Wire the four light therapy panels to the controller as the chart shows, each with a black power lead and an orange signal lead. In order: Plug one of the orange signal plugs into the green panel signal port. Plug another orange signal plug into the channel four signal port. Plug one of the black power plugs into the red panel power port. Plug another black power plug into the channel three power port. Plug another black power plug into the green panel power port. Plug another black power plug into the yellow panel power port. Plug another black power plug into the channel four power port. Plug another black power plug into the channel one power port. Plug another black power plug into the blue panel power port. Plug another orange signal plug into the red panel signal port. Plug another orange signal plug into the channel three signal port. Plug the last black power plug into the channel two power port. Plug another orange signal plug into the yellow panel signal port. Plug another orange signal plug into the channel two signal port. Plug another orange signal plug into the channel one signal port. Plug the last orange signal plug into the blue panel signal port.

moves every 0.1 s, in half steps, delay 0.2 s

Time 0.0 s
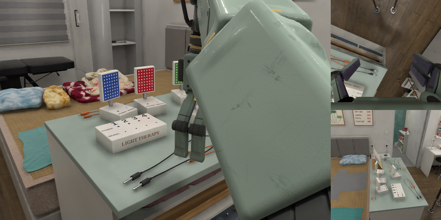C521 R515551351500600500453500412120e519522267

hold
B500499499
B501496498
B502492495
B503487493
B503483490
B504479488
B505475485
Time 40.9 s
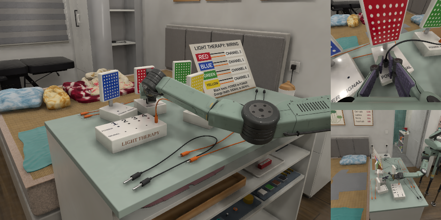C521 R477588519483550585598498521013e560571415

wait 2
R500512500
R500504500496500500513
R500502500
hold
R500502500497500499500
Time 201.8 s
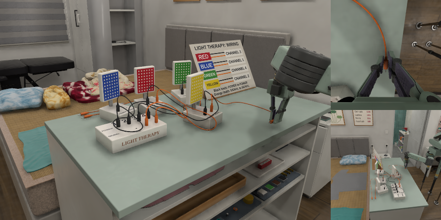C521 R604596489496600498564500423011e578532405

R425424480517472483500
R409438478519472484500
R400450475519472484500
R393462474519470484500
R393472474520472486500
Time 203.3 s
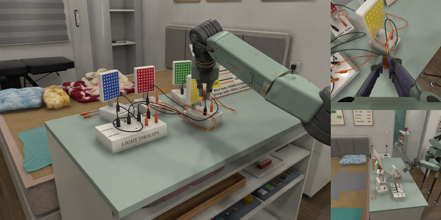C521 R528565468509581559599498488011e582548373

R389502475526470500500
R386506474527470502500
R386510472527470504500
R389514475526470505500
R388522478526470507500
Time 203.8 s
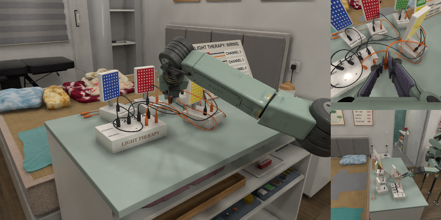C521 R498567460492564576599497512011e580556376

R397530485524472508500
R421536495520476507500
R453534506514482507500
R481518507509490505500
R495506504
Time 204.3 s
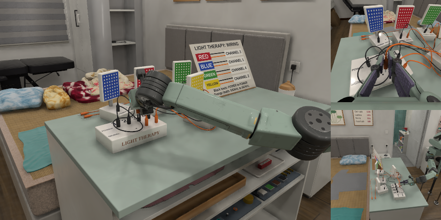C521 R473574455471546584594497534011e577563384

hold
hold
hold
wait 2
R501498502
hold
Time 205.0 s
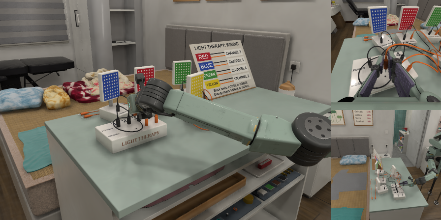C521 R472576456468544584593498537011e578567383

hold
hold
R499524498
R499546498
R499544498
R500526500
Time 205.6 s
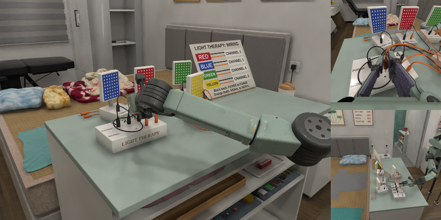C521 R472577456468544584593498537011e578567384

R500512500
R500510500
R499510498
R500508496
R502508488
